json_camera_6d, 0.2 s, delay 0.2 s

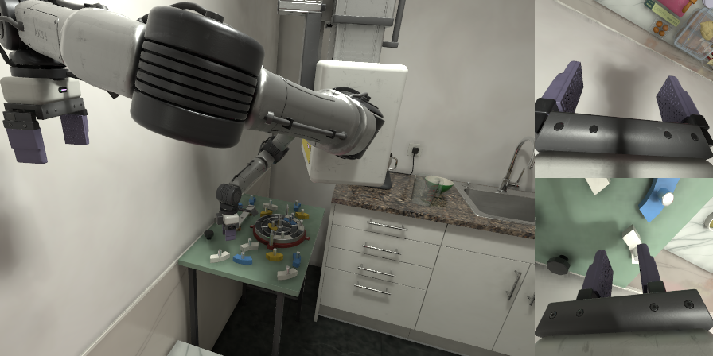R -152 222 1195, -5 93 36, 36 36 -86, 34. L -335 -52 480, -6 93 36, -3 36 -93, 94. Base. Camera 1572, 6 -93 -36
{"right": {"position": [-0.152, 0.222, 1.195], "rotation": [0.931, -0.090, 0.354, 0.362, 0.356, -0.861], "gripper": 0.034}, "left": {"position": [-0.335, -0.052, 0.480], "rotation": [0.998, 0.066, -0.008, -0.031, 0.361, -0.932], "gripper": 0.094}, "base": [0.000, 0.000, 0.000]}

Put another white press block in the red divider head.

{"right": {"position": [-0.183, 0.238, 1.168], "rotation": [0.931, -0.087, 0.355, 0.361, 0.358, -0.861], "gripper": 0.034}, "left": {"position": [-0.335, -0.052, 0.480], "rotation": [0.998, 0.066, -0.008, -0.031, 0.362, -0.932], "gripper": 0.094}, "base": [0.000, 0.000, 0.000]}
